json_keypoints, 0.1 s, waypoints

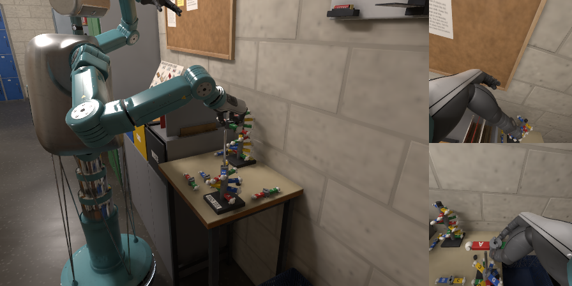R 395 -524 319, 22 53 -82, 92 -38 0, 13, tips 15 26 124, 15 63 126, 6 44 65. L 433 51 666, 31 -78 -55, -92 -39 4, 96, tips 15 12 123, 21 -106 124, 4 -106 125. Base. Camera -58 -1225 595, 45 80 -38, 87 -49 0
{"right": {"points": [368.1, -587.4, 417.5, 379.4, -517.2, 319.4, 410.0, -529.8, 319.5], "thumb": [15.0, 25.6, 124.4], "index": [15.1, 63.5, 126.1], "middle": [6.2, 43.9, 64.9]}, "left": {"points": [395.5, 144.6, 732.0, 379.4, 28.7, 668.3, 486.0, 74.2, 664.2], "thumb": [15.2, 11.9, 123.1], "index": [21.2, -105.6, 124.2], "middle": [4.1, -106.2, 125.3]}, "base": [0.0, 0.0, 0.000]}

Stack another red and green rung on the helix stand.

{"right": {"points": [368.9, -569.6, 415.5, 386.2, -501.9, 317.4, 404.7, -509.5, 317.5], "thumb": [15.3, 34.8, 122.6], "index": [16.3, 54.6, 123.9], "middle": [6.1, 43.9, 65.5]}, "left": {"points": [395.5, 144.0, 733.2, 378.4, 28.4, 669.0, 485.5, 72.8, 665.3]}, "base": [0.1, 0.0, 0.000]}
